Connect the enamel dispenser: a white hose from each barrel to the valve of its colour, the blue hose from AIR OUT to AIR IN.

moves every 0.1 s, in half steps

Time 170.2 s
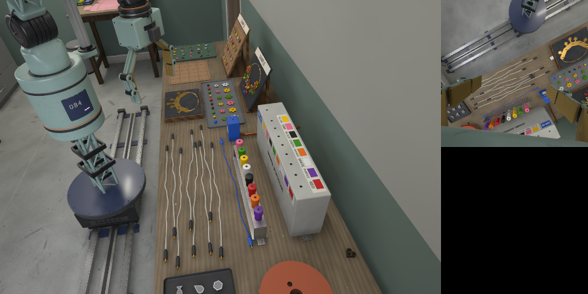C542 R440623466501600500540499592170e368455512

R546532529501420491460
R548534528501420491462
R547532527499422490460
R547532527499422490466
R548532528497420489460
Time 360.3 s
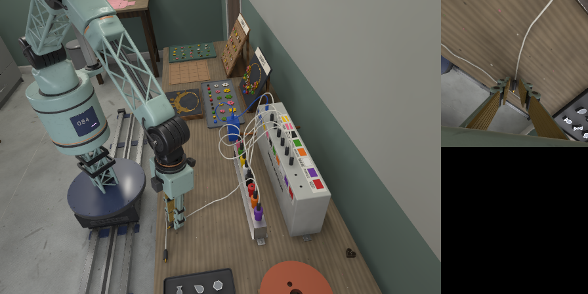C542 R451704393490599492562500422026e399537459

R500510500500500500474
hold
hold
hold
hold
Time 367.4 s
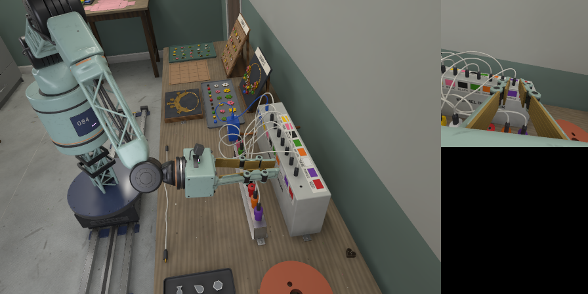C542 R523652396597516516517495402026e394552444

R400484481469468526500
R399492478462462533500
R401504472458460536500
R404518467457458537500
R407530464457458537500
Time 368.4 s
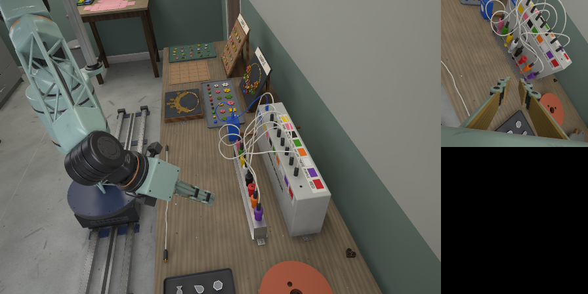C542 R476664380550581530582466453026e377538441

R418546466454462538500
R420546467454462538500
R419548469453462537500
R420552470452462539500
R426556473454464538500
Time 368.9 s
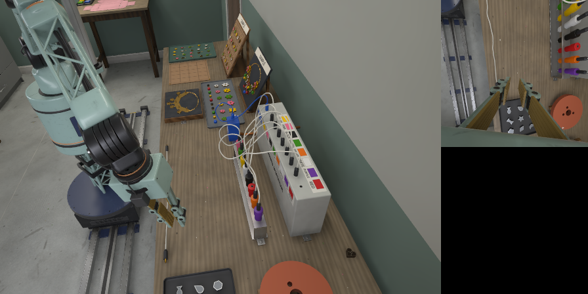C542 R455677372518598506598483495026e380532447

R436564471459468534500
R451572476468476527500
R467572481478484517500
R480564486488492512500
R491548492
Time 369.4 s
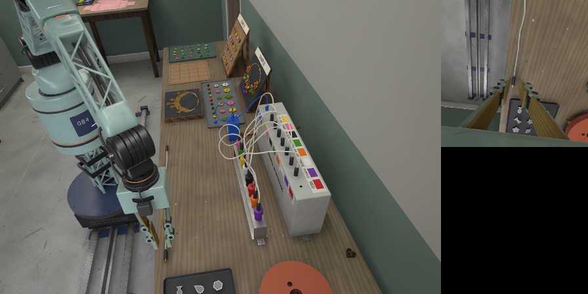C542 R445694367503599489599499513026e386535449

R498534496496500502500
R499518497
hold
hold
hold
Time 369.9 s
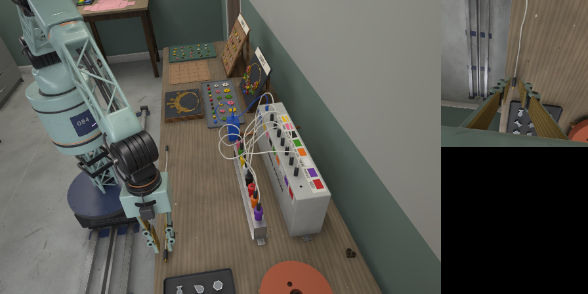C542 R445697367502599488599499513026e387538448

R499516497
R499530495499498502500
R499536495
R501528498500500500500
R501518498
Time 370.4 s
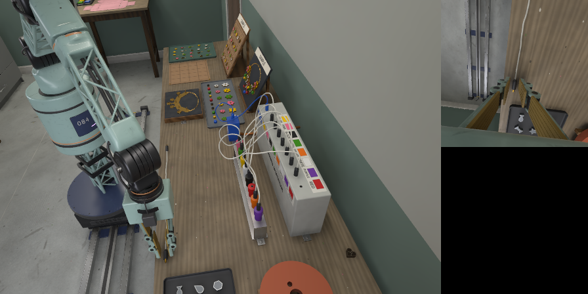C542 R445704366501599488599500513026e389542446

R501510498500500500474
hold
hold
R500502500
hold
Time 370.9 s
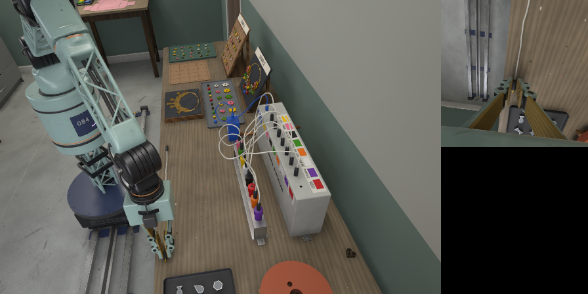C542 R445705366501599488599500513012e389543446

hold
R500496500
R500474500
R500446500504502498500
R503418502514510492500
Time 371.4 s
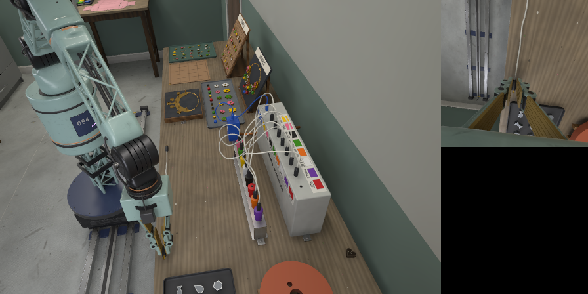C542 R445697366503599489599499512011e388540447

R511408504528520484500
R527410513543530474500
R541418522551536468500
R557436533556538463500
R566450541557540462500
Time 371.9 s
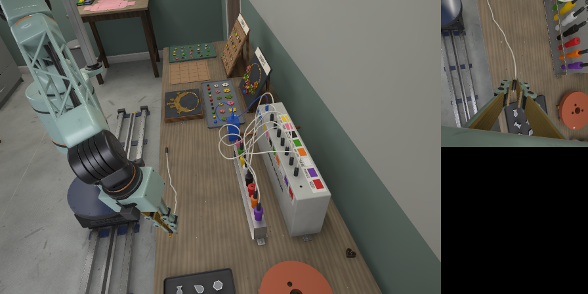C542 R455677372526594521595479478011e378538441

R573466545558540460500
R576474549557540459500
R577480550557540459500
R578478553557542459500
R578480553557542459500
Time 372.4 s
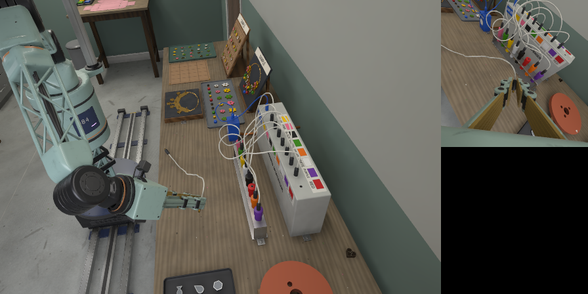C542 R475670385563565543571473435011e373547433

R577480554557542459500
R578484553556540461500
R580492554555540462500
R584502551550536467500
R584510547543532470500
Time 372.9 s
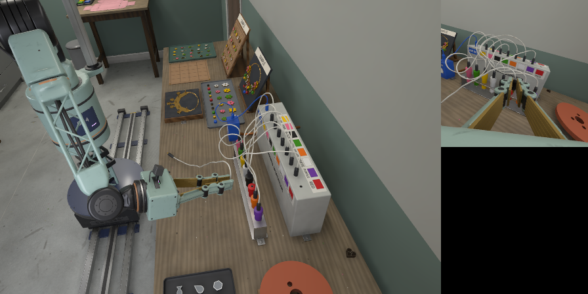C542 R496668399591523536538493408011e378555431

R580520538528522479500
R568522531514512488500
R552520521
R538518515503502499500
R519512507
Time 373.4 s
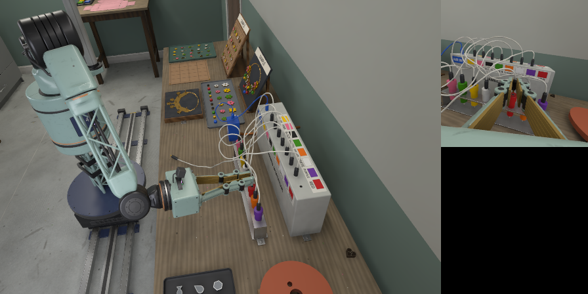C542 R510673405594512531531500405011e390566434

R508504502
hold
hold
hold
hold
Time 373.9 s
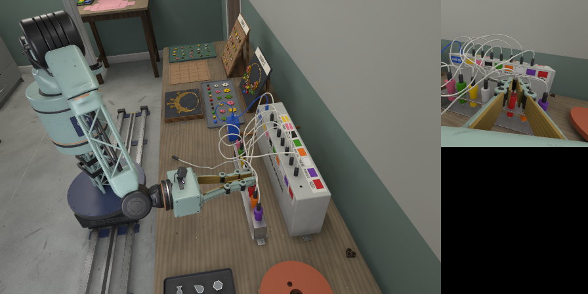C542 R511673405595512530530500405011e391566435

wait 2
R500506500498500499500
R500512500
R500516500
R500518500
R500520500
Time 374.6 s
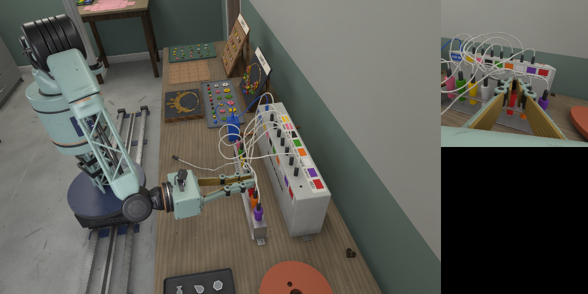C542 R511675405595512530530499405011e391568434

R502524501500500504500
R502528501
R502532501498500508500
R502536501
R502532501498500508500
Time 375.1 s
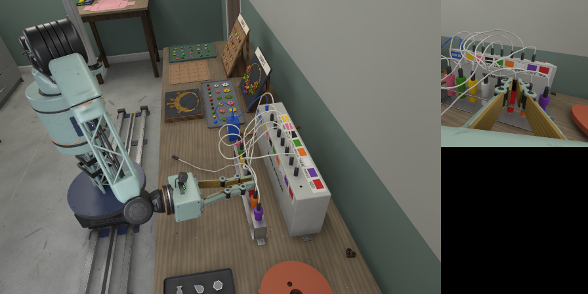C542 R511677405595511530531499405011e392571433

R502534501497502510500
hold
hold
R502522501499500506500
R500512500500500504500
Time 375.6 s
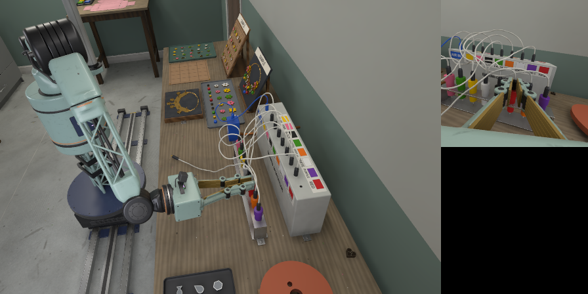C542 R511678405595512530530500405011e392571433

R500504500499500502500
R500498500500500500500
R500496500
hold
hold
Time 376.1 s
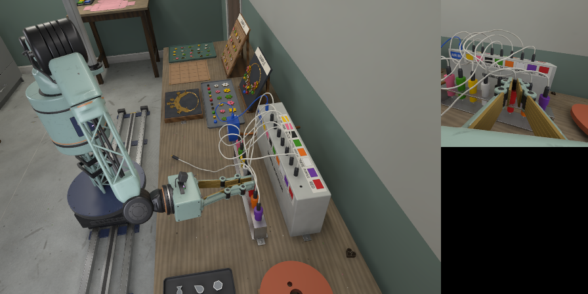C542 R511677405595512530530500405011e391570433

R500496500500500500515
hold
hold
hold
hold
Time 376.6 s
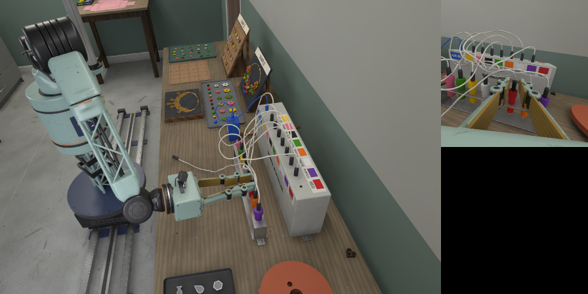C542 R511677405595512530530500405027e391569434

hold
R488498497
R465490489
R440476479494496499500
R426462473486492501500
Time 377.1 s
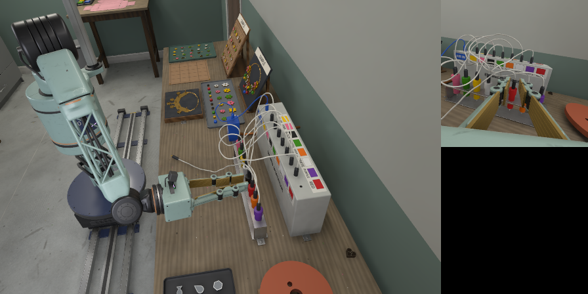C542 R502674402594512530531497405026e387566432

R423454481468480502500
R431450495447466504500
R446462510432456502500
R456480528428450500500
R462496538430446496500
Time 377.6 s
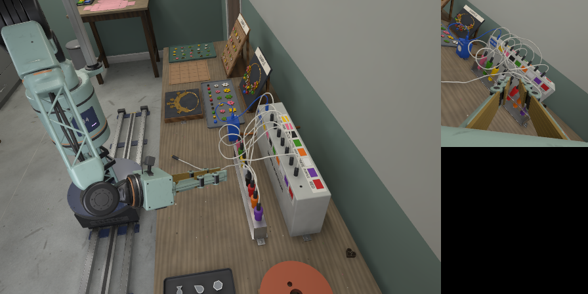C542 R487665404582533547557453433026e376551432

R468506544432442493500
R470510543435440492500
R470512543437438489500
R471510546439436485500
R471512546442434484500
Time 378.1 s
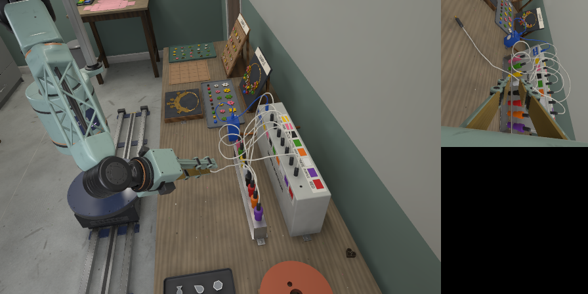C542 R479667416559555559567426503026e379543439

R473514547445430484500
R473512547448428481500
R473512547451426481500
R473512547454424480500
R473512547457422479500
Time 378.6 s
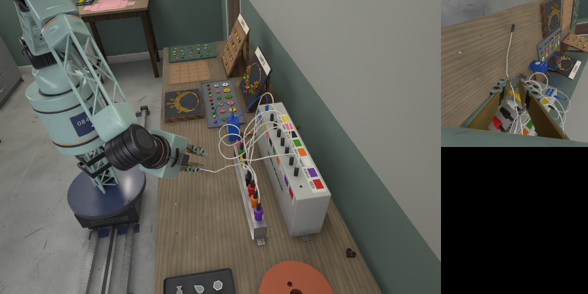C542 R472670428533573559527432568026e386535449

R472514548458420480500
R473514547461420479500
R473512547464418479500
R470512547467416481500
R472512548469414482500
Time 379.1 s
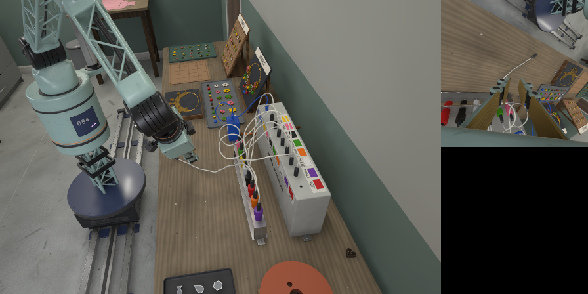C542 R464673440510587548458460581026e392525462

R472512548472412481500
R473512547473412482500
R472512548477412484500
R472512548479410485500
R470514547481408484500
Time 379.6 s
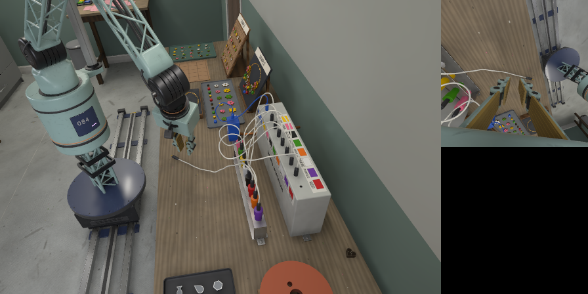C542 R456677453495595530406486529026e396515479

R472512548483410485500
R470516547484410488500
R471518546485410489500
R469526545486408492500
R468534546488408493500
